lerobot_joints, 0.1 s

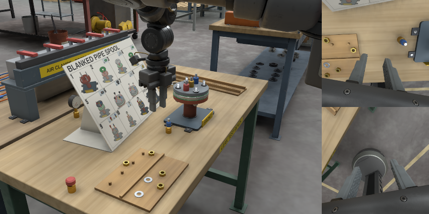R joints 130 48 -121 127 -75 21 0, 426 -328 318, 0 0 -100, -27 -96 0, 57. L joints 99 40 -118 105 -67 1 -18, 506 308 140, 1 0 -100, 15 -99 0, 32. Torso joints 814. Base. Camera -201 807 541, 73 -53 -42, -59 -81 0
{"right_j1.pos": 130.1, "right_j2.pos": 48.0, "right_j3.pos": -120.8, "right_j4.pos": 126.6, "right_j5.pos": -75.0, "right_j6.pos": 20.9, "right_j7.pos": -0.3, "right_grip.pos": 52, "left_j1.pos": 99.5, "left_j2.pos": 40.0, "left_j3.pos": -118.0, "left_j4.pos": 104.7, "left_j5.pos": -66.9, "left_j6.pos": 1.4, "left_j7.pos": -18.1, "left_grip.pos": 29, "t1.pos": 814.0, "forward.pos": 0.0, "left.pos": 0.0, "turn_left.pos": 0.0}

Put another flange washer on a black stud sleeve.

{"right_j1.pos": 130.2, "right_j2.pos": 47.9, "right_j3.pos": -120.7, "right_j4.pos": 126.6, "right_j5.pos": -75.0, "right_j6.pos": 20.9, "right_j7.pos": -0.2, "right_grip.pos": 52, "left_j1.pos": 98.8, "left_j2.pos": 48.3, "left_j3.pos": -119.2, "left_j4.pos": 111.4, "left_j5.pos": -66.7, "left_j6.pos": -2.4, "left_j7.pos": -18.7, "left_grip.pos": 29, "t1.pos": 814.0, "forward.pos": 0.1, "left.pos": 0.0, "turn_left.pos": 0.0}
